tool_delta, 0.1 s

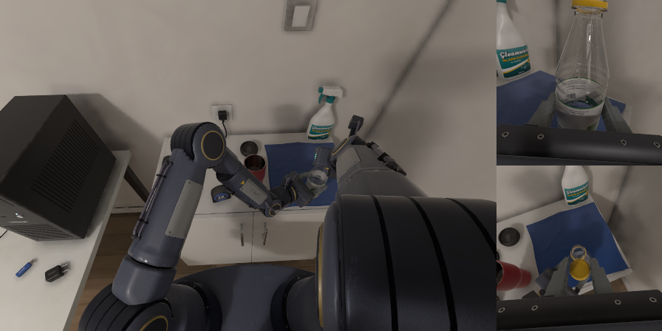R 236 490 381, 16 79 59, 97 0 -26, 31. L 246 654 419, 84 21 50, 51 0 -86, 61. Camera 746, 0 80 60, 100 0 0

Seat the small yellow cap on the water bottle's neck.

R518499520500501501470 L499500501500500500490
